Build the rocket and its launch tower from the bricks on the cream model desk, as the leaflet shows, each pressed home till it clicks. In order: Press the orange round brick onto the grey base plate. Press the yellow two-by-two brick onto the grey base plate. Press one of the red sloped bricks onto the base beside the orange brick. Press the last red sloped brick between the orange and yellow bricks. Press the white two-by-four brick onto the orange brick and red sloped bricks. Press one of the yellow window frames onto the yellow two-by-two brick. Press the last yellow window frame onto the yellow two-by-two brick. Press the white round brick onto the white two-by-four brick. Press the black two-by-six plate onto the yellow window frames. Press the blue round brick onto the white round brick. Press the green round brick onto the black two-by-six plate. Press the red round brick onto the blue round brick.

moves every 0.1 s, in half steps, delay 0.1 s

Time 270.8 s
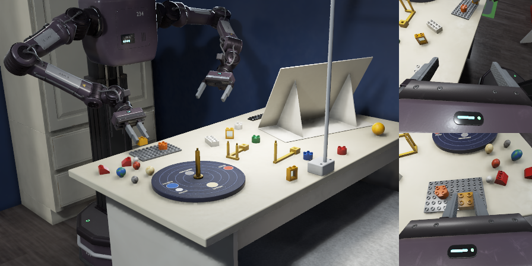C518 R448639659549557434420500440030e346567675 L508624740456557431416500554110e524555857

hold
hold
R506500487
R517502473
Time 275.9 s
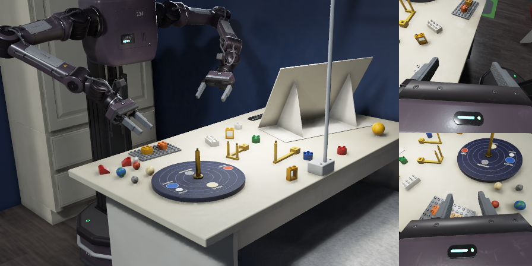C518 R453625640576556466459500409051e334553680 L508624740456557431416500554110e524555857

R467508470500464500500
R464510470501464498500
R459512467500462500500
R451510464500462500500
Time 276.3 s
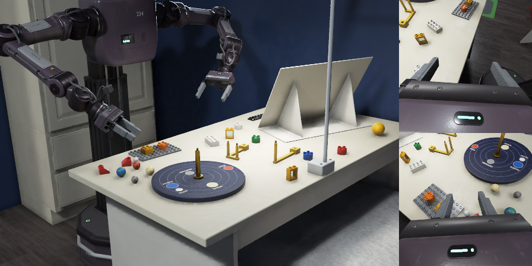C518 R446627633582556488486500401051e333551680 L508624740456557431416500554110e524555857

R443510459500464500500
R432512454499464502500
R422512451501466503500
R420512451501468503500
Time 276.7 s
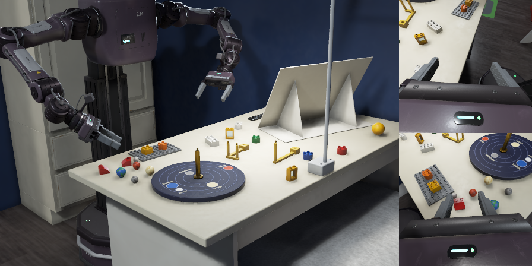C518 R429631621581557514517500401051e339554676 L508624739456557431416500554110e524555857

R433518460499476502500
R450524471499482502500
R474516486
R493502496
